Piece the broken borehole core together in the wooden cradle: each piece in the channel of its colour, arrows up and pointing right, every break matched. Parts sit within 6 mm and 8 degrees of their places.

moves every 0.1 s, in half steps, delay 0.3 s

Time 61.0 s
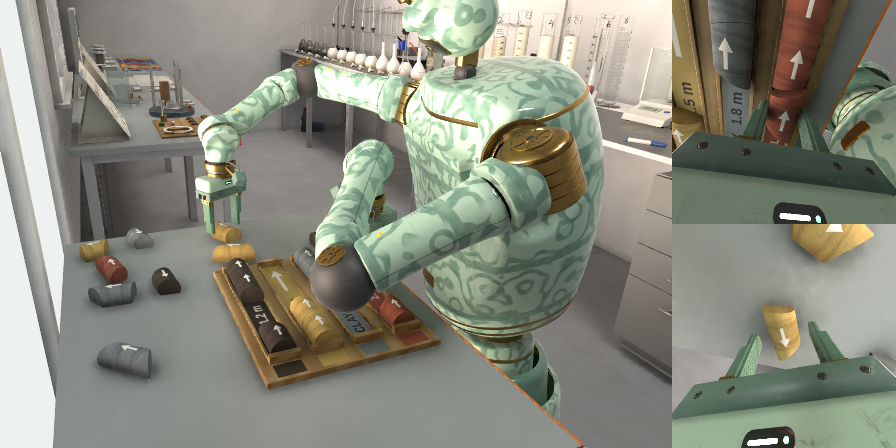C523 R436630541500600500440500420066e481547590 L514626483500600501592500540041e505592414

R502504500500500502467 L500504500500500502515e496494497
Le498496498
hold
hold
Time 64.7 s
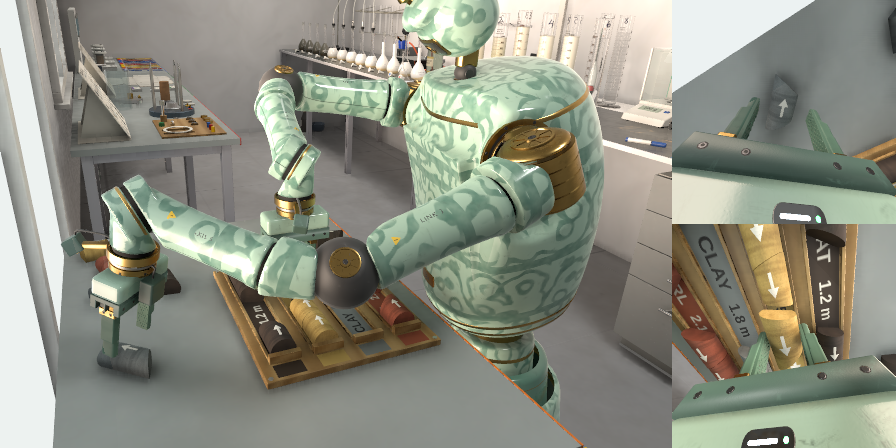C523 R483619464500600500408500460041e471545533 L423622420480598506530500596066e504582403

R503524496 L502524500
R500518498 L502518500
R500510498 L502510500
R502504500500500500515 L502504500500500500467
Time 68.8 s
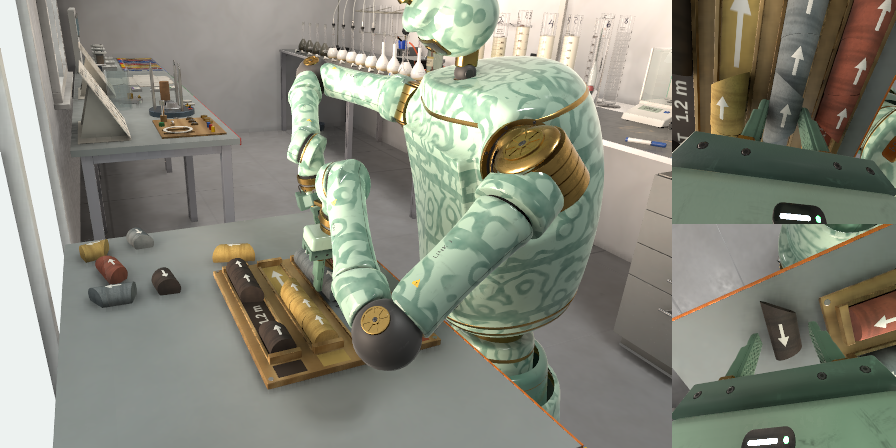C523 R496631534520598506528500404066e485547597 L498627473492598519591500541041e519604399

L502500500500500500500
hold
R502494500 L500496500
R502476500 L500478498
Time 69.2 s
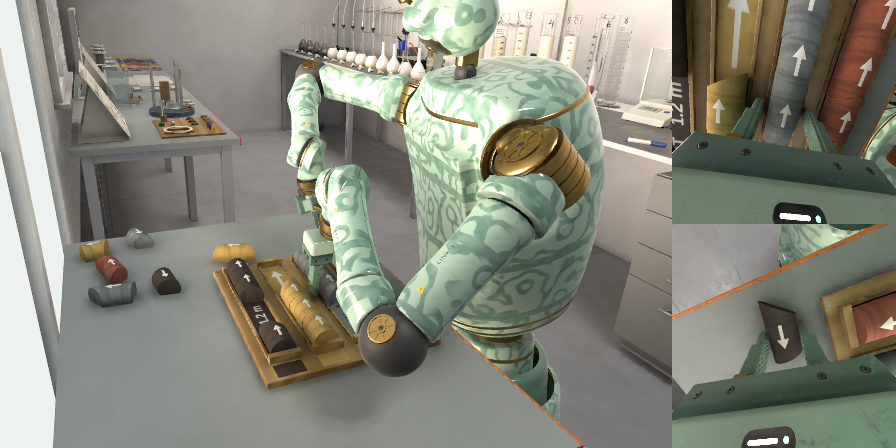C523 R496632534520598506528500404041e485548597 L498628473492598520591500541056e521605399

R502458500 L500458498
R501450496502502500500 L499450496500496500500
R499450487502506500500 L494452491498490500500
R492452468500514500500 L479466475498474498500
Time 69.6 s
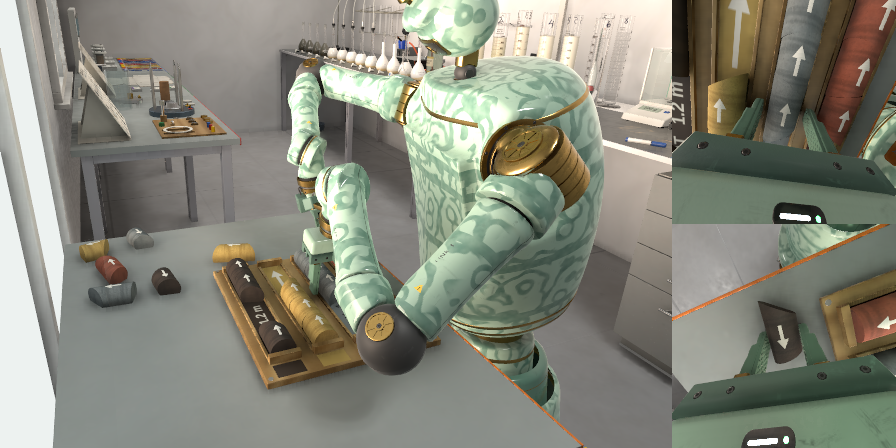C523 R496630534520598505527500404041e486546597 L498626473492598520591500541056e519603399

R487456446498524500500 L464480458498458498500e498468469
R480474420500536500500 L448490438496438497500e508470461
R476492401500546500500 L437496421496422497500e512466453
R473498392498550500500 L430500414496414497500e514464454
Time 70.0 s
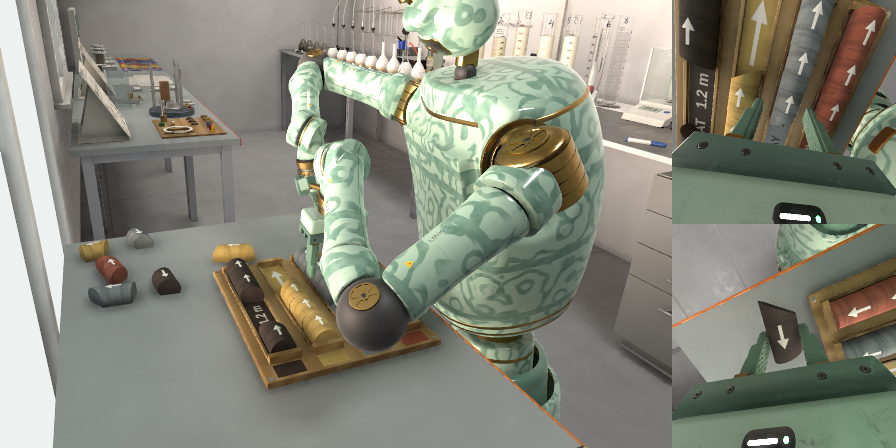C523 R495619531520598505522501402041e486541596 L496616471490598518587500550056e513592396

R473500392498550500500 L430500414497414495500e512464462
R471500392498550502500 L434498417497414495500e508466469
R472500390498550502500 L434498415497414495500e505468477
R471500392498550500500 L434500417499414496500e504470482
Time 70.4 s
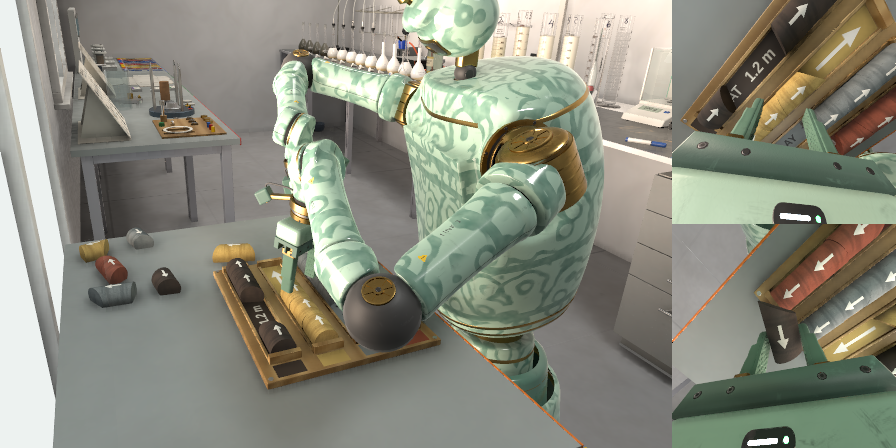C523 R490616510521598499490501400041e477542581 L483616455486599509548499588056e515586386

R469498393498550502500 L434498417499414496500e500472488
R471498394498550502500 L436498417501416496500
R471500394498550502500 L435498419500416498500
R469500393498550502500 L435500419502414498500
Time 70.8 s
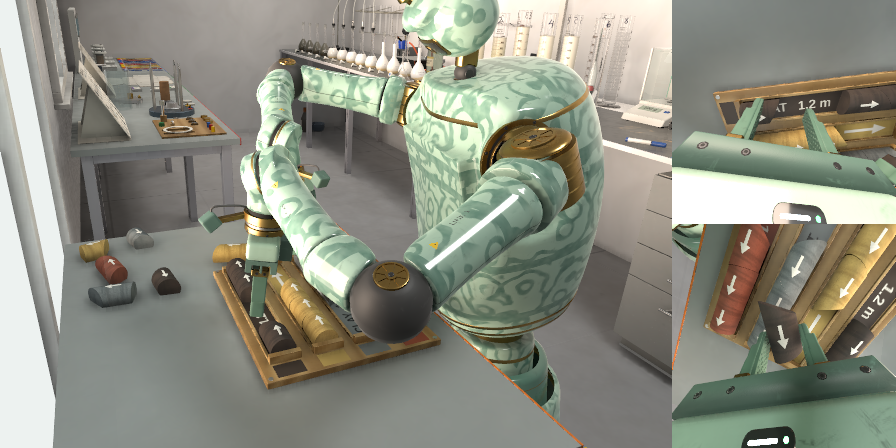C523 R484616487519598492454502411041e470545562 L467615436489599499483499599056e516578381

R469500395498550502500 L436498423502416498500
R474506409500542502500 L444498433502428498500
R479512426500534502500 L454498446502442500500
R484514450498526502500 L469498463502460500500
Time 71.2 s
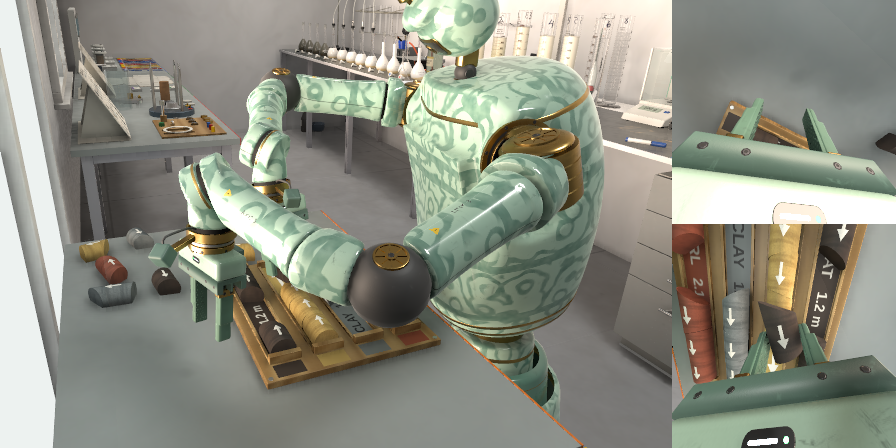C523 R477616460514598484421501438041e470549538 L451615415496600495421500561056e514571381

R488512469498516502500 L480498479500474502500
R493506486500508502500 L489498492500488502500
hold
hold
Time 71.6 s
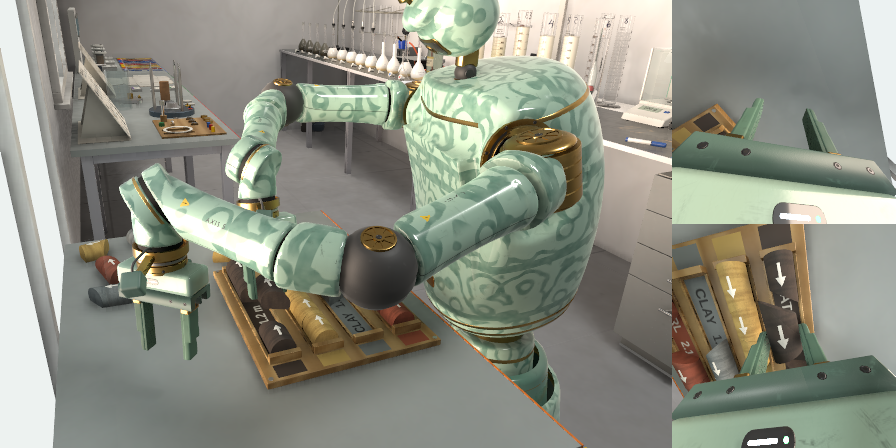C523 R473618446510598482409501458041e472552527 L442615404499600496403500526056e511569384

hold
hold
hold
R502516500500498502500
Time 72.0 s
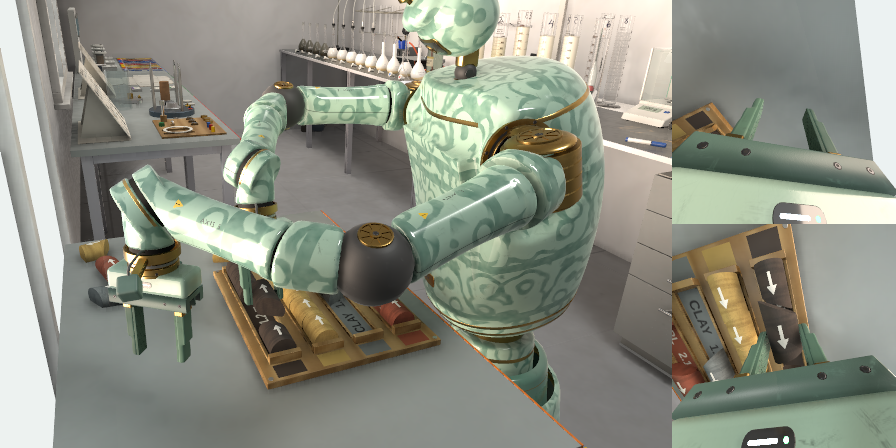C523 R472619445509598481408501460041e472552526 L441615404499600496403500523056e511569384

R504532501
R504536499500498500500
R505532497
R505526497
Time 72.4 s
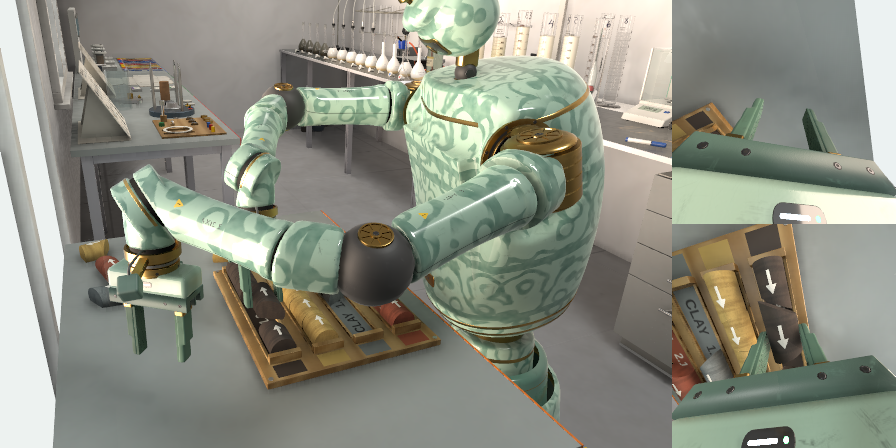C523 R472623445508598482409500459041e472554526 L441615404499600496403500523056e511569384

R502518498
R500510500
R500506500498500500515
hold
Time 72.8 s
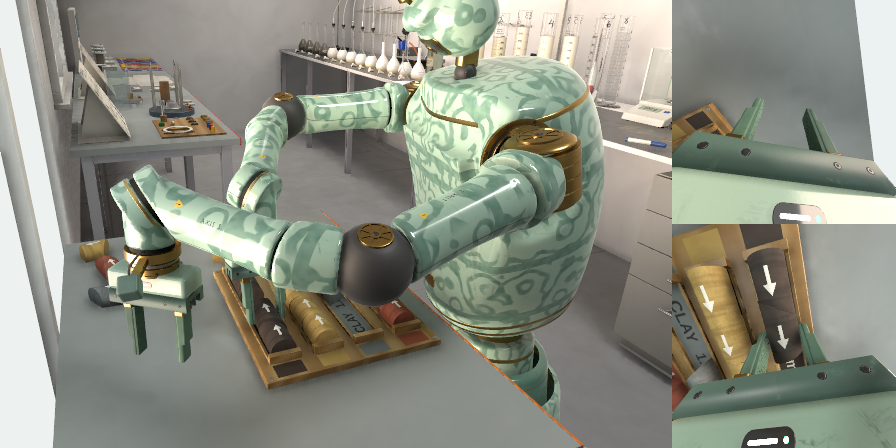C523 R473628444508598482409500459041e473557525 L441615404499600496403500523056e511569384

R500502500500500500500
hold
R502494500 L502498500500500500506
R502476500
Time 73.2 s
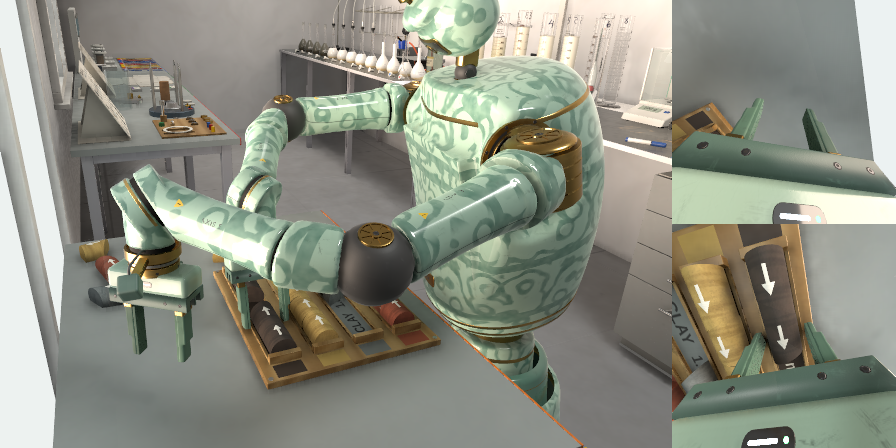C523 R473630444509598481409500459056e473559525 L441615404499600496403500523056e511569384

R502458502
R499450504500504500500
R497452505500510500510
R489468514502524500500
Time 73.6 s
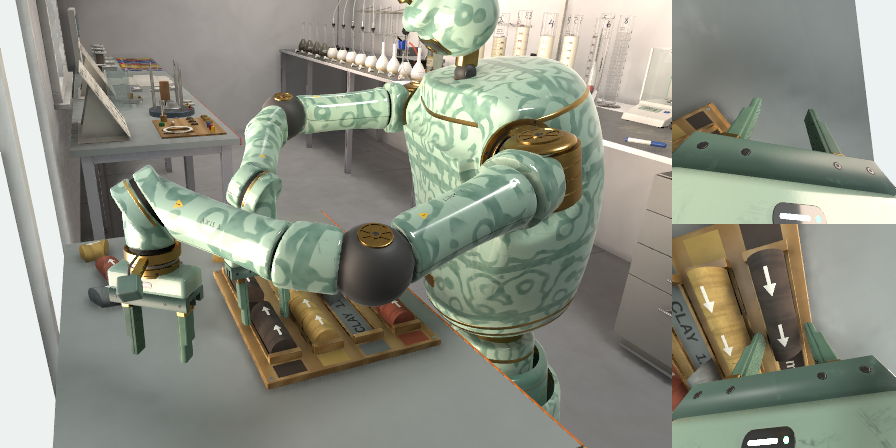C523 R473625444509598481409500459056e473556525 L441615404499600496403500523062e511569384

R479488522502540500500
R466498536502560500500
R460500545504576501500
R457498548504582499500
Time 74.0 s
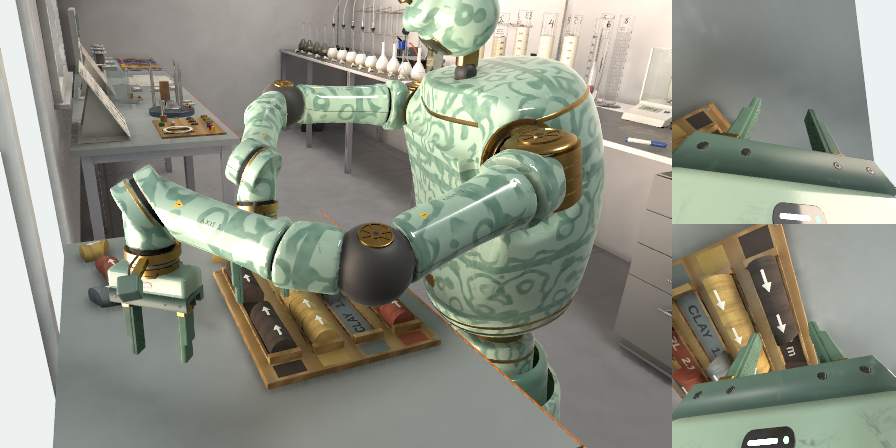C523 R470618447505598481403500476066e472551529 L441615404499600496403500523062e511569384

R455498548504584499500
R455500548502582498500
R457500550502582498500
R459498551502584498500
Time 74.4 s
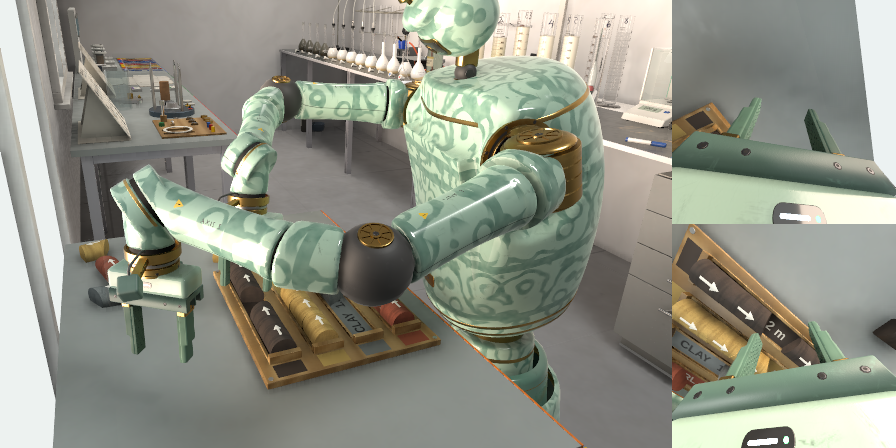C523 R460618457494599484407500536066e470550537 L441615404499600496403500523062e511569384

R461498549503582496500
R461500549503582496500
R459500551503584496500
R459498551501582496500
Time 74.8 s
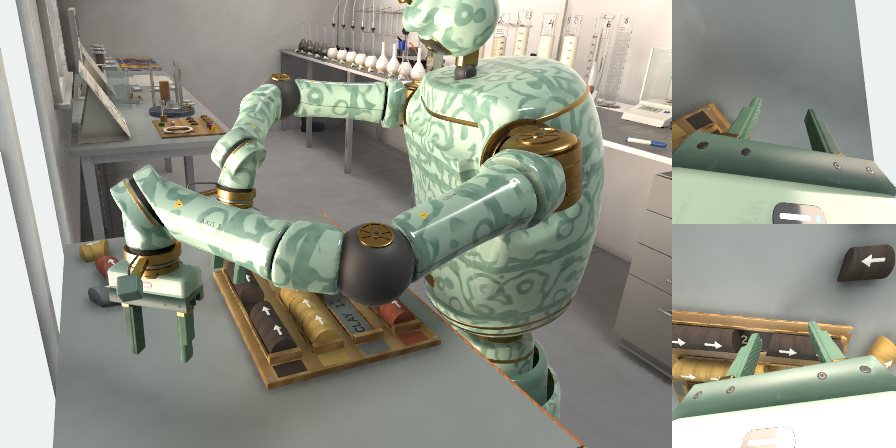C523 R451618468488599492446500584066e469550543 L441615404499600496403500523062e511569384

R461498551501582496500
R461498549501582496500
R461498549498584498500
R462500547498584498500
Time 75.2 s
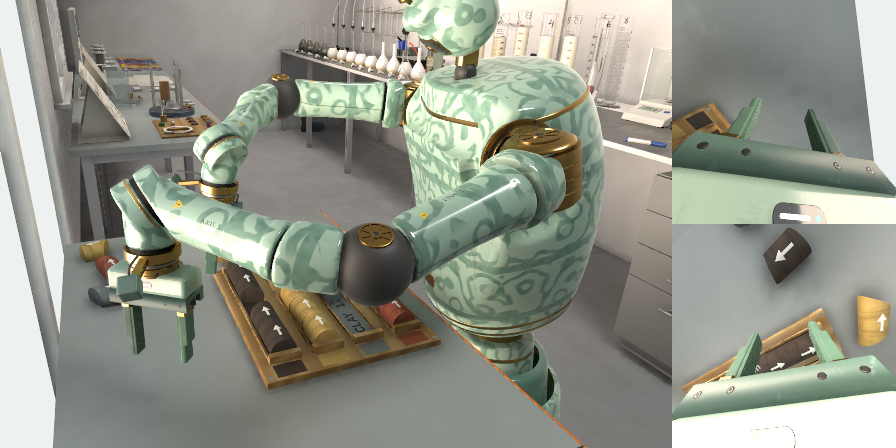C523 R442618479489599501506500600066e469551547 L441615404499600496403500523062e511569384

R464500548499582496500 L501498504
R462498547498582498500 L503500523500494500500
R462498547496580499500 L504500548500488500500
R462498547496582499500 L504500578500482500500
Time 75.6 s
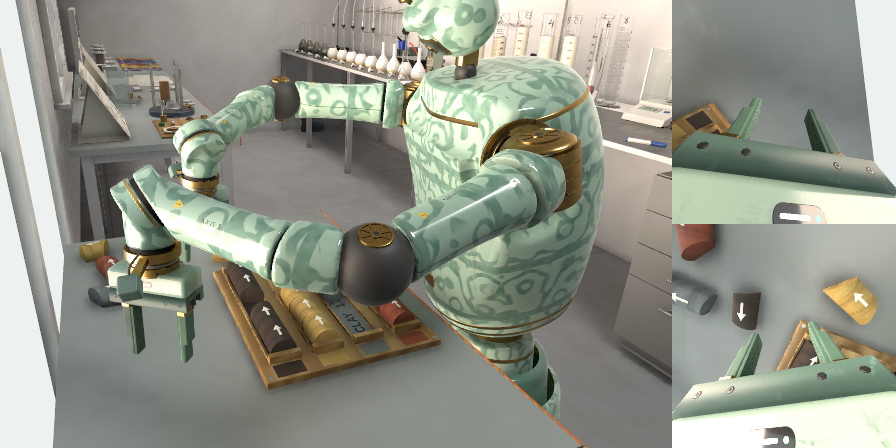C523 R434619488493600505559500581066e469553550 L441615404499600496403500523062e511569384

R462498547496584497500 L507500606502478500500
R462500547496582499500 L510502620502474500500
R462498547496582501500 L508502628502472500500
R462498547496582501500 L508500630502470500500
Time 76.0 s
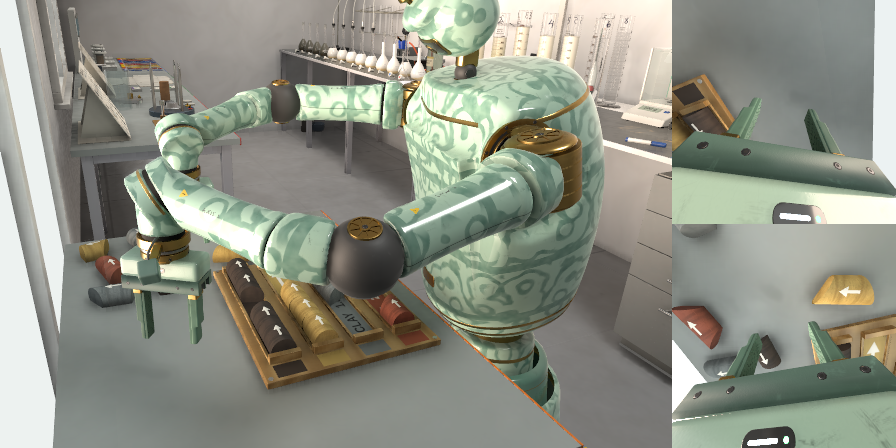C523 R425618499498600506595500530066e469555553 L442616417499600496401500512062e508569387

R460500545496582501500 L510502631504470501500
R460500545498580502500 L508502628504472501500
R462498543498580502500 L507502626502472500500
R467498540498570502500 L507500614502474500500
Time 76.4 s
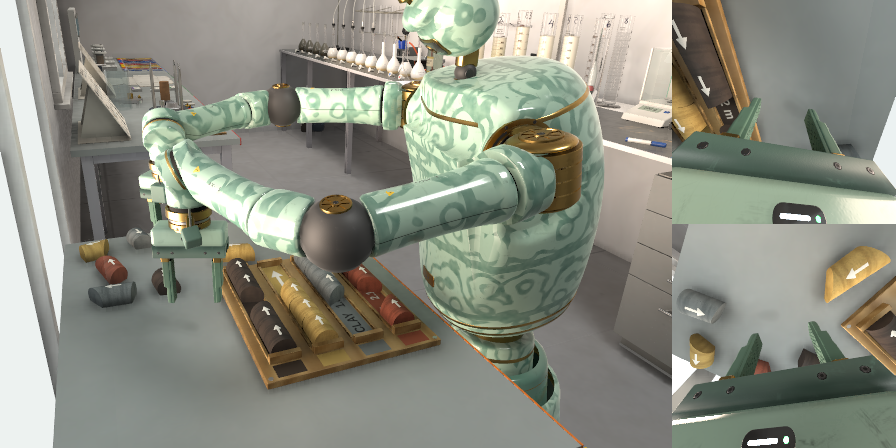C523 R416619509501600503595500468066e469557556 L444616446500600497400500491062e501567399

R473498531498556502500 L507500595502480502500
R481498521500540502500 L504500568502486502500
R487498512502524502500 L503500544502490500500
R495498505500512502500 L502498521502494500500
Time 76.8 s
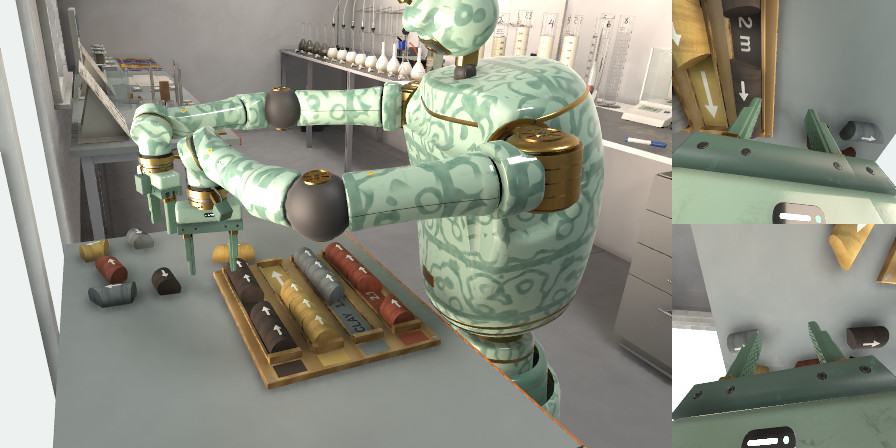C523 R407619519502600500559499419066e469559556 L445617474500600499405500469062e495565421

R500498502
L502498500
hold
hold
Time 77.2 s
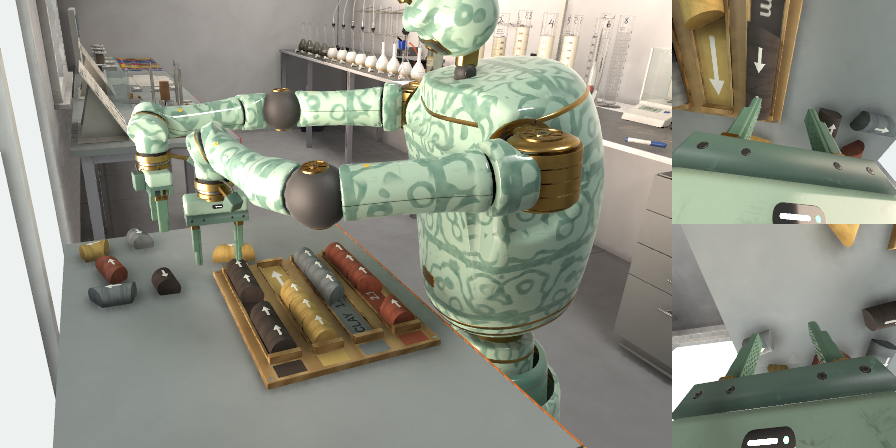C523 R406619521501600500548499413066e469559555 L446617480500600500407500464062e494564426

B501498502
B504494505
R500498500 B507489508
B509485511
B511482514
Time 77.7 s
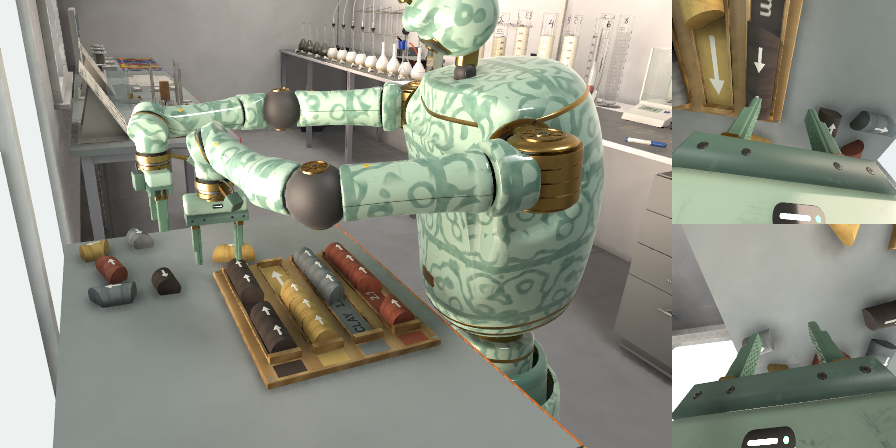C523 R405618520500600500549500413066e468559556 L445617480500600500407500464062e494565427

B514479517
B515476518
B516474520
B517474521
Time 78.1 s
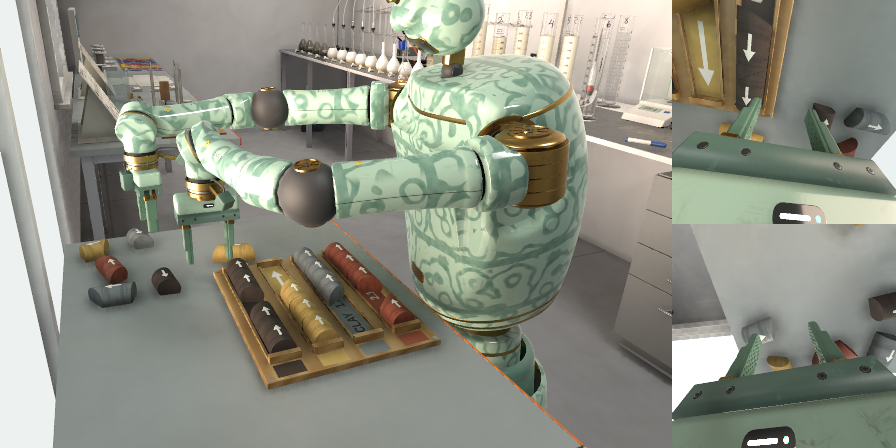C523 R397618519500600500553499415066e459559557 L439617481500600500408500460062e490565429

B518473521
B518473521
B517473520
B516475519
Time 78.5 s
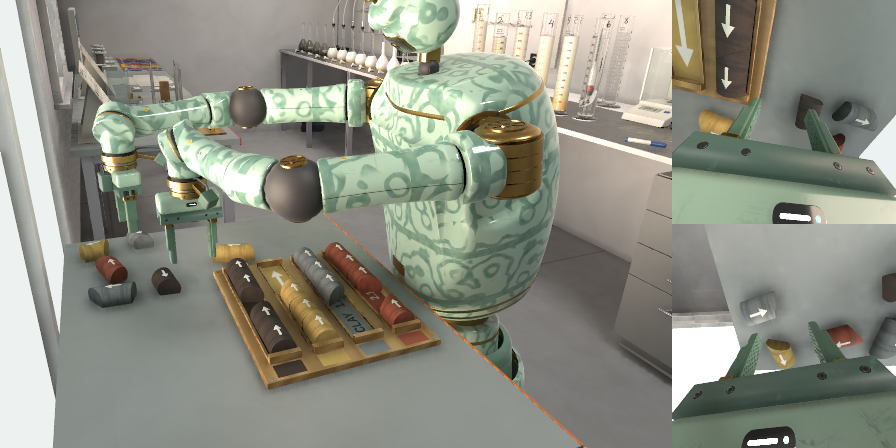C523 R387618517501600500558499419066e446559558 L431617481500600500411500454062e485565433

B514478517
B512481515
B510484513
B508487510
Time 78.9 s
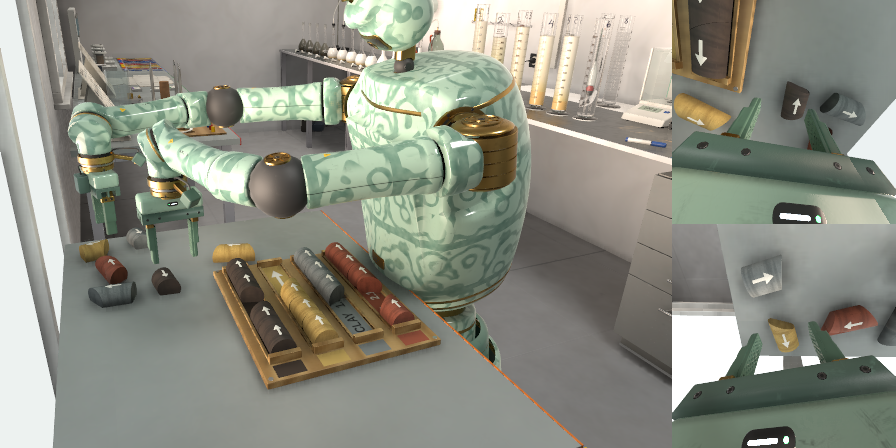C523 R376619514501600500563499422066e433559559 L423617481500600500414500449062e479565436

B505492506
B503496503
hold
hold
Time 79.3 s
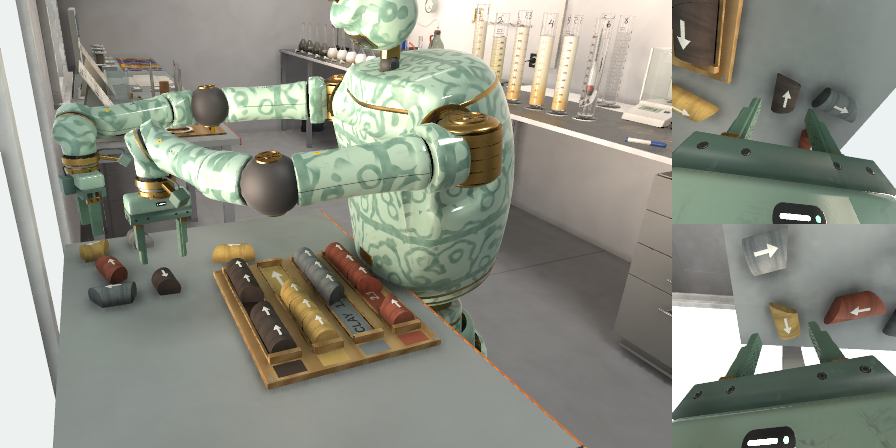C523 R371619513501600500565499424066e427559559 L419617481500600500415500447062e477565438

hold
R502506494 L503506497
R500516489501502503500 L506516496
R500528489 L506528496
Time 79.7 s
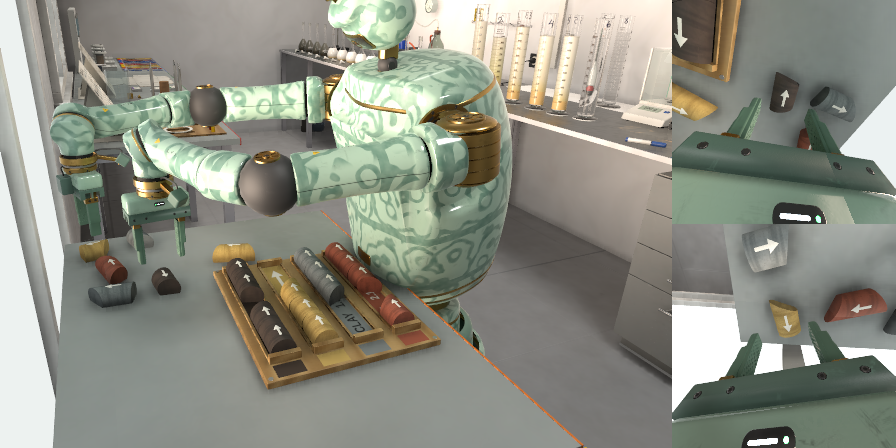C523 R371618512501600500565499424066e426559559 L418617481500600500416500446062e476565438

R502538496 L503536497
R503540499 L502540501
R500540500 L500538500
R500530500 L502530501
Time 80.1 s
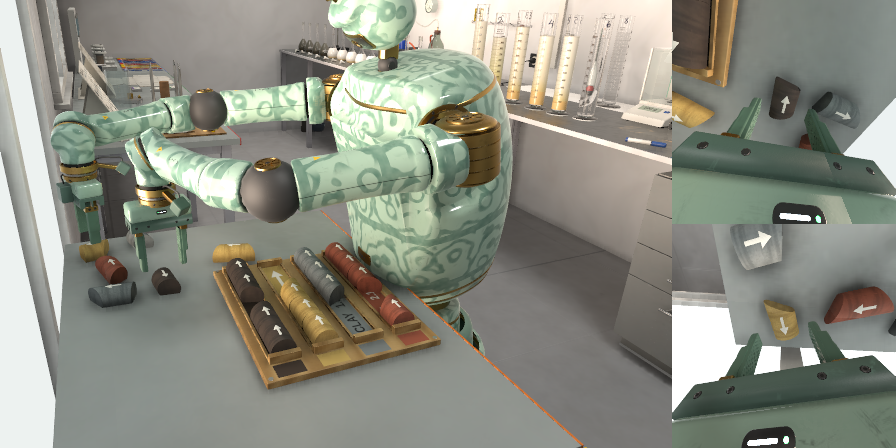C523 R371625511500600500565500424066e427563557 L419623480500600500416500446062e477568437

R502522501 L502522501
R502512501 L502512501
R500506500500500500467 L502506501502500501471
hold
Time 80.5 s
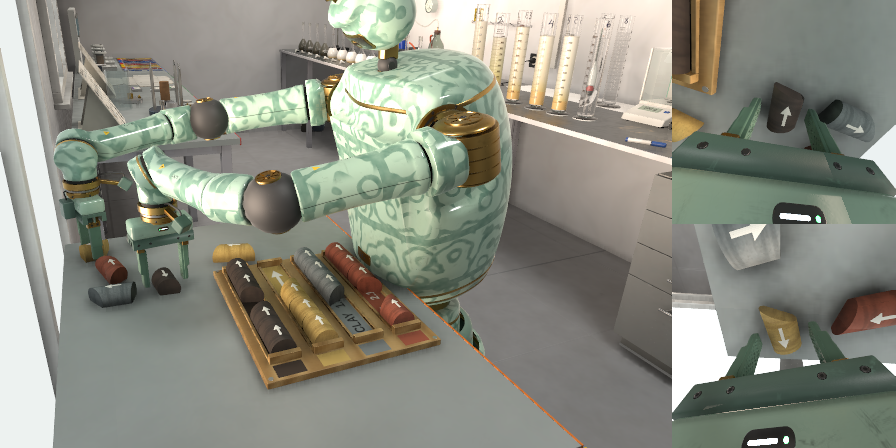C523 R371632511500600500565500424066e427567555 L419630480500600500416500446062e478572438

hold
L500498500
hold
hold
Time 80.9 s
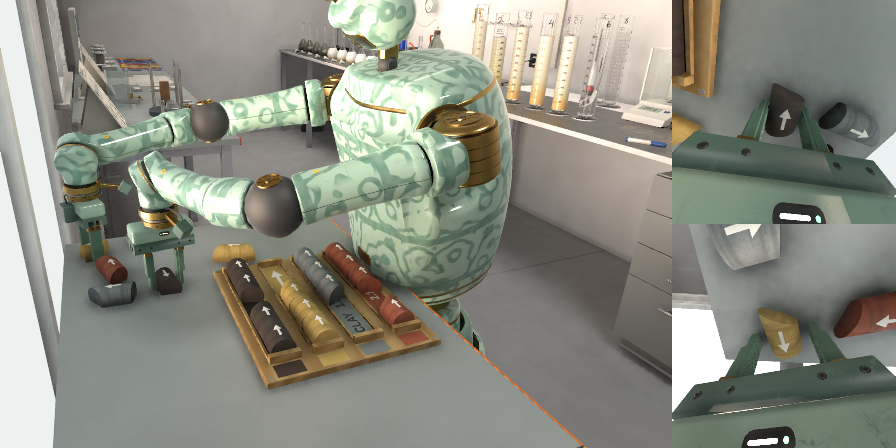C523 R371633511500600500565500424066e427567555 L419631480500600501416500446041e478573438

hold
hold
R502494501 L502494501
R502476501 L502476501
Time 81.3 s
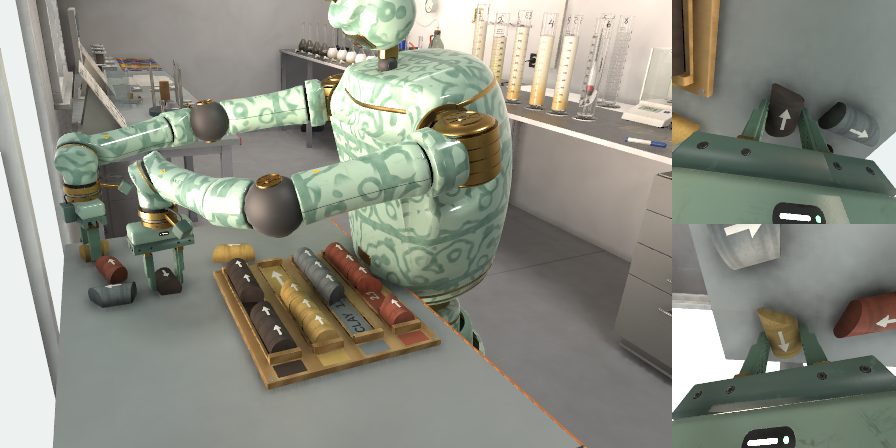C523 R371633511500600500565500424041e427567555 L419631480500600501416500446041e478573438

R502458501 L503458499
R504448500500496500500 L503448499498504499500
R509446499500490500500 L503448497498508499500
R520448498500476500500 L510448491500516500500
R535452495500458500500 L516450483500528500500
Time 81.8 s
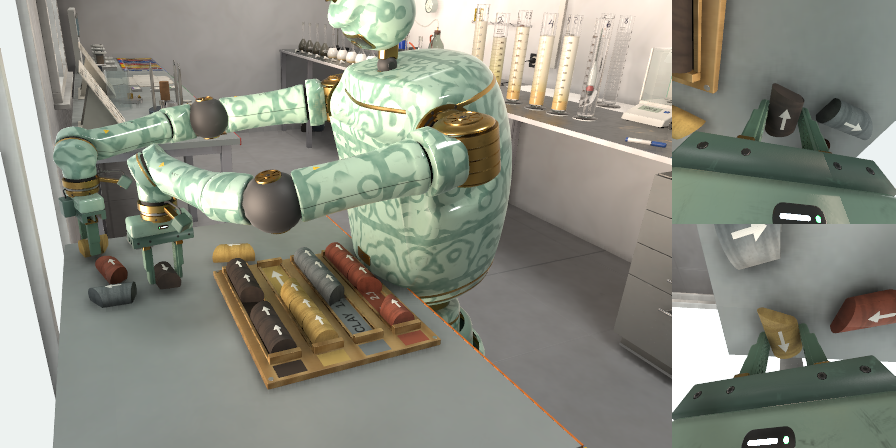C523 R371627511500600500565500424041e427563557 L419625480500600500415500447041e477569437

R552470490500438500500 L522462475501542498500
R564488488500422500500 L527476472501554498500
R568498490501416498500 L529488469501558498500
R568498490501414498500 L529496467500558500500
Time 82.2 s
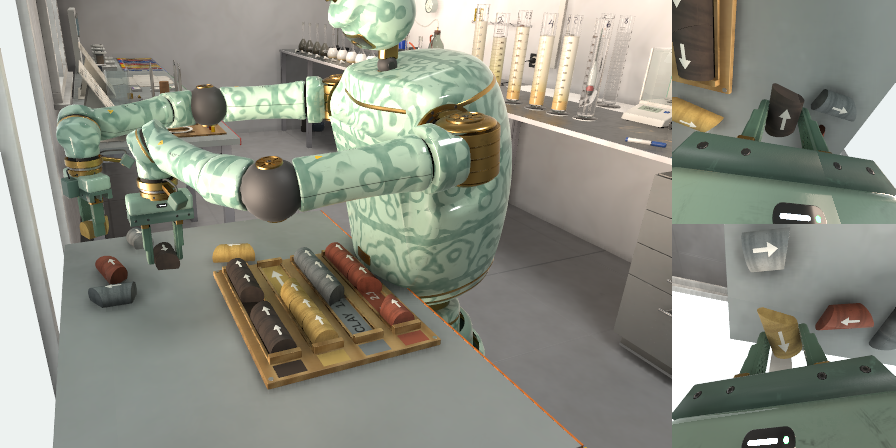C523 R375618510499600500578501437041e426559562 L421616478499600500409499458041e478565433

R568498488500414500500 L529498467500558500500
R568500488500414500500 L531500468499558497500
R570500489501414498500 L529500469499558497500
R568498488503416499500 L529500469501558498500
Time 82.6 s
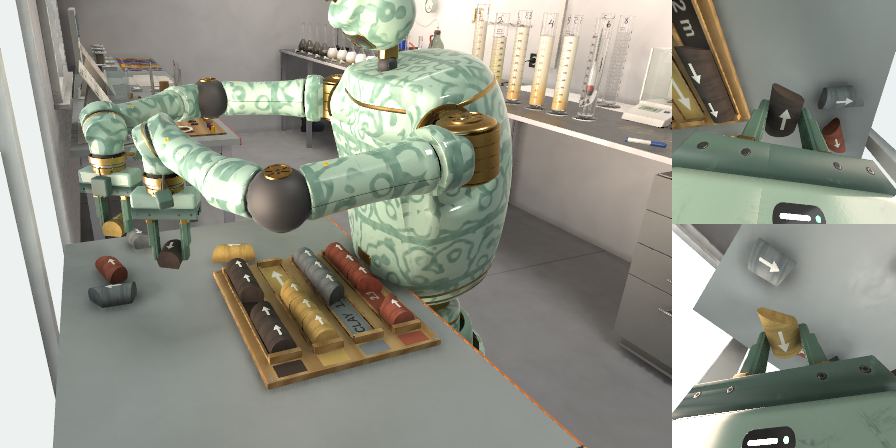C523 R389616508500600500600500494041e425557571 L426612471499600501400499499041e482566424

R568496488500416500500 L529498469500558500500
R568498488500416500500 L529498467500558500500
R568500490500416500500 L529498467499558497500e526524474
R566498487500416500500 L529498469499558497500e526524476
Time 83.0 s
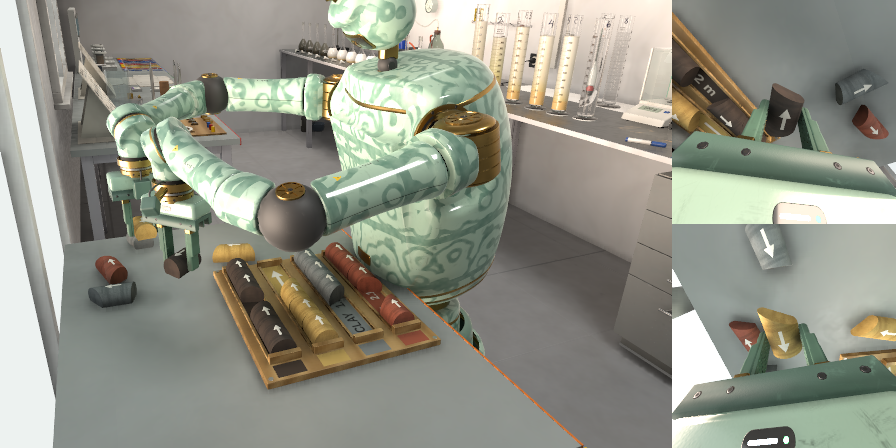C523 R406616505500600500577500563041e425554575 L433612463500600501412500548041e488571415

R566498487500416500500 L529500469500558500500
R568498488500416500500 L531500470500558500500
R569498491500416500500 L529498467501558498500
R568498490502416501500 L529498467501558498500
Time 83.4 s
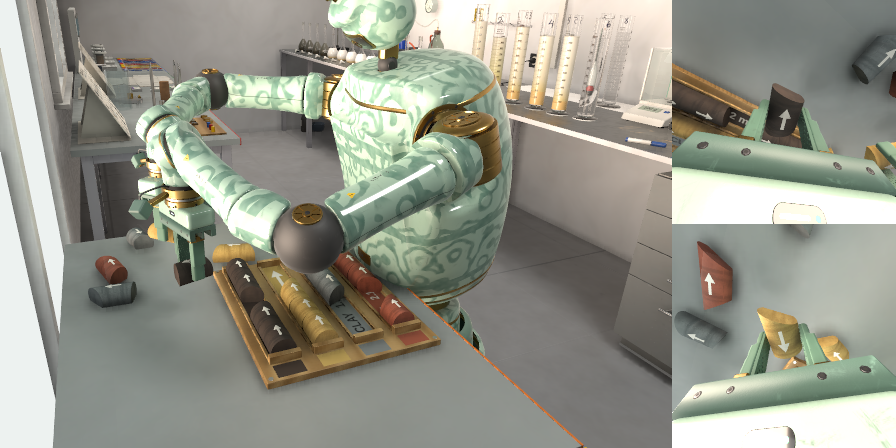C523 R419616502500600500531500595041e425552574 L439612457500600500437500578041e492575411

R568498490502416501500 L529498469500558500500
R566498487500416500500 L529498469498558499500e528504475
R568498488501414498500 L529498467499560497500e531500474
R568498490501416498500 L529498469501558498500e532496472
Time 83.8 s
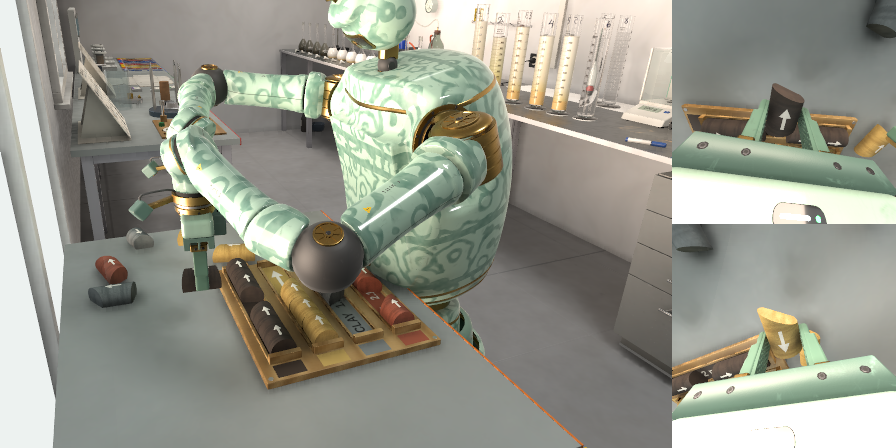C523 R435616500499600500460500592041e425548570 L446612448500600501483499598041e501579404

R568498490500416500500 L529500467500558500500e533498473
R568500490500416500500 L529500469500556500500e533496475
R566500489500416500500 L524498474501550498500e528498480
R566502489500418500500 L520498478501540498500
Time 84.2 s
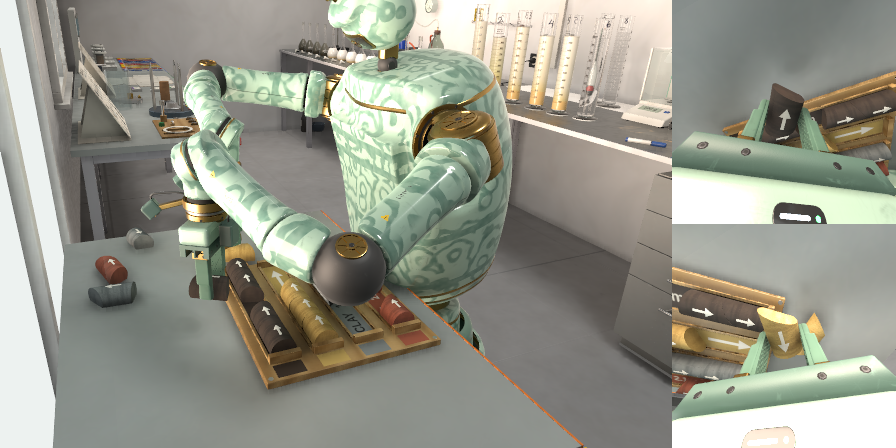C523 R448616497500600500417500555041e426546565 L451612442500600500522500598041e506579399

R559508490500428500500 L515498485500528500500
R546512494500442500500 L508498491500518500500
R533510495501460498500 L504498495
R520506498501474498500 L503500499498502499500
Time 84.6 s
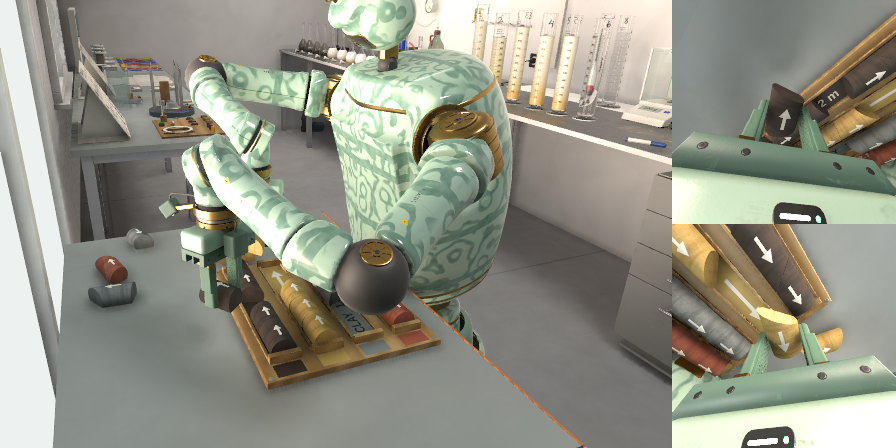C523 R464617495500600500401500487041e428543553 L457612435500600500559500581041e513580394

R509502499500488500500
L499498502500500500500
R502498501498500499500
L502498501
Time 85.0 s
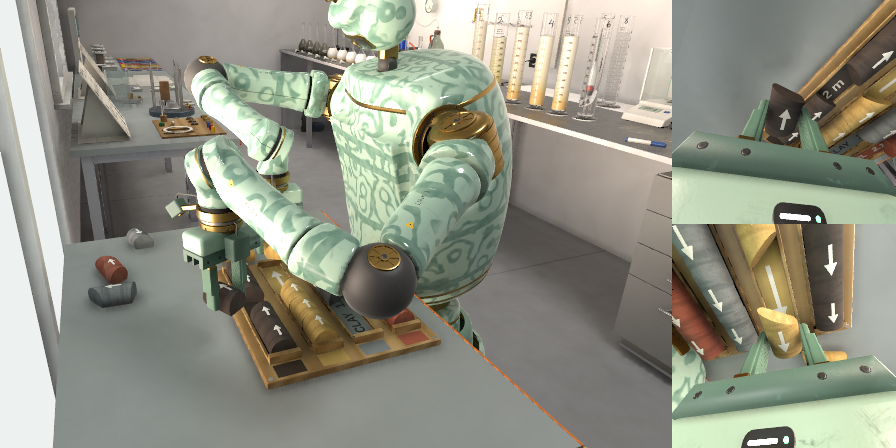C523 R470619494500600501408500460041e429543549 L458613434500600500563500577041e514580394

R500498500500500500500
hold
R500502500
R500514500
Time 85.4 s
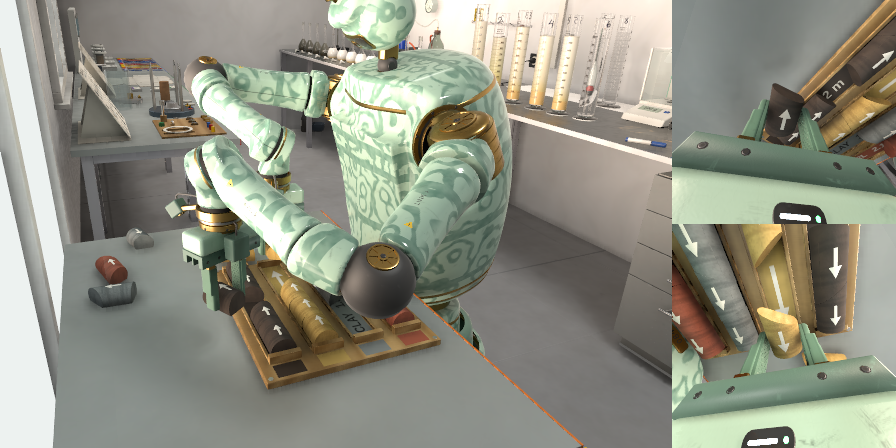C523 R471619494500600500408500460041e429543549 L458612435500600500563500577041e514580394

R498528499499502502500 L500498500
R498532499
R499530502
R500524504
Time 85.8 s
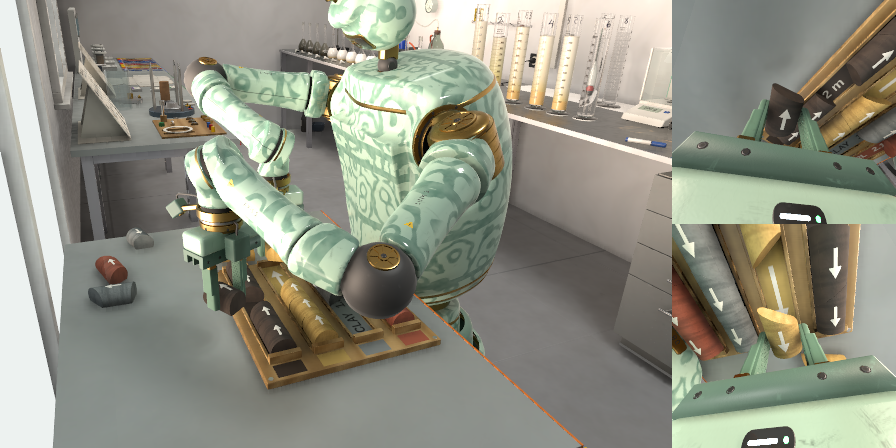C523 R470622493500600500408500460041e429545548 L458612435500600500563500577041e514580394

R500518504
R498510504
R499504502500502500515
hold
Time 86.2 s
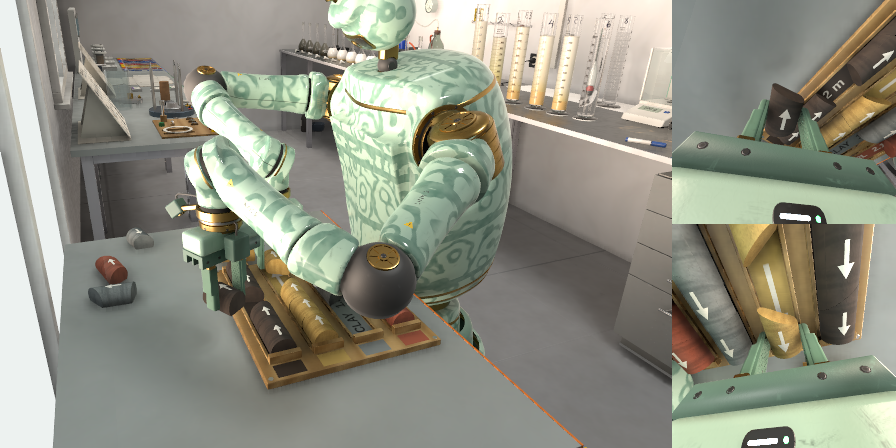C523 R470628494500600500408500461041e428548548 L458612434500600500563500577041e514580394

R502500501500500500500
hold
R502496501
R502478501 L504500506500504500500
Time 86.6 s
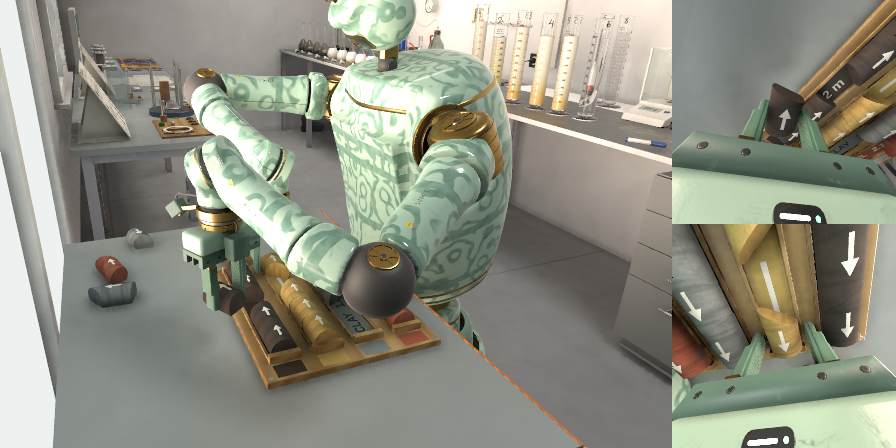C523 R470629494500600500408500461056e428549548 L458612434500600500563500577041e514580394

R500458500 L505502513500508500500
R499450502500496500500 L507504520500512500500
R496452505500490500510 L509504525500516500500e495496502
R488470512500478500500 L509506530500518500500e494496504
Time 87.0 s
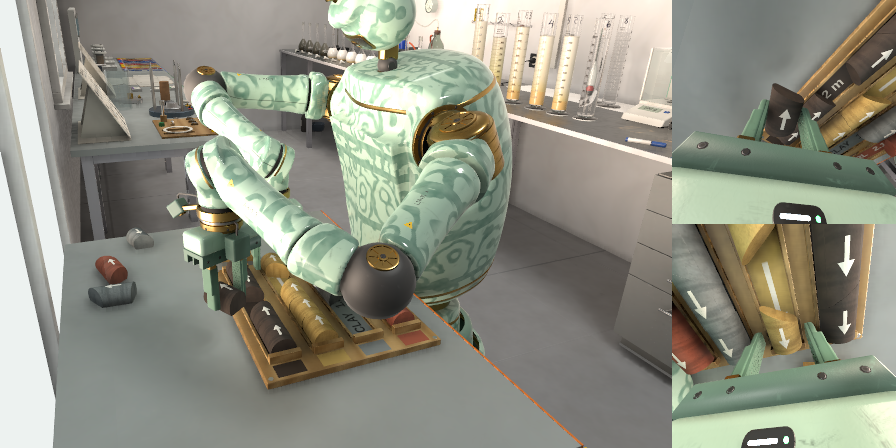C523 R470626494500600500408500461056e428548548 L458613435500600500565500576041e514580394

R478488521500462500500 L510506533500518500500e492504508
R465498531500444500500 L510506533502520501500e490510509
R458500536502430501500 L510506533502520501500e490510509
R455500539502426501500 L510504533500518500500e488508512
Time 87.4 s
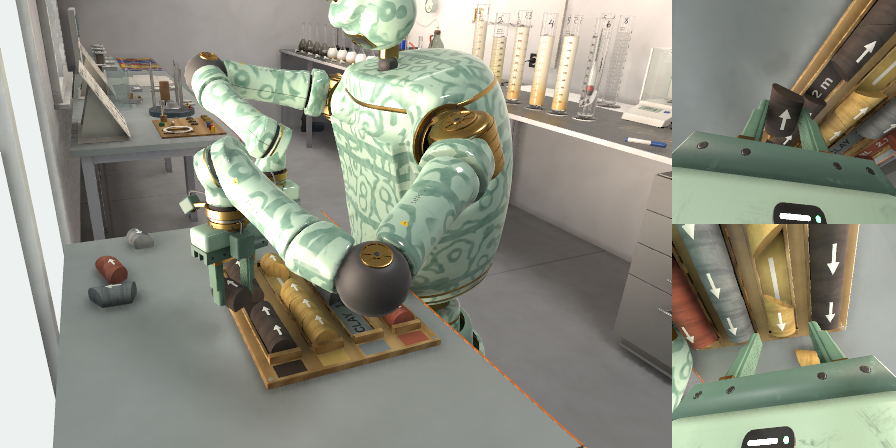C523 R467618497500600500416499446066e428540554 L460614442500600500575500566041e512580396

R455498539500424500500 L511502531500518500500
R454502541500422500500 L510504533500520500500
R455508539501424503500 L508508532500520500500
R460514533501436503500 L508508527500516500500
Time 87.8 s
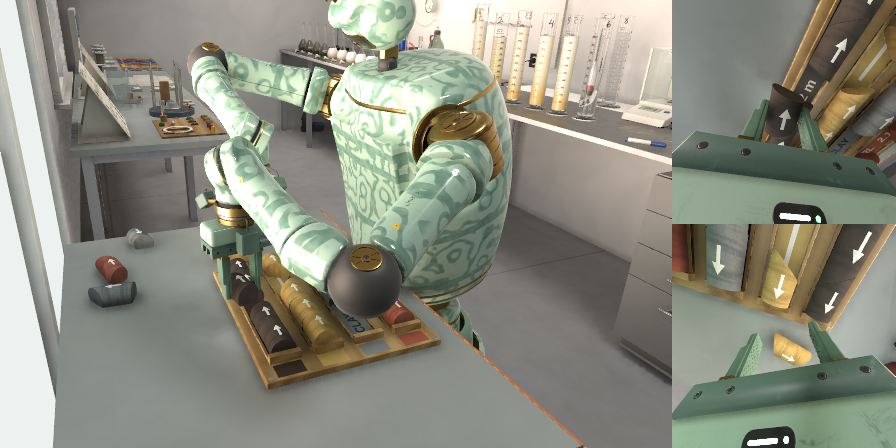C523 R457618505500600500457500410066e428536566 L462616449500600500584500555041e509582398

R469516526500448500500 L509506524500514500500
R479514519500462500500 L506504516500510500500
R486510512502476501500 L504504511500506500500
R493506506502488501500 L502502505500504500500
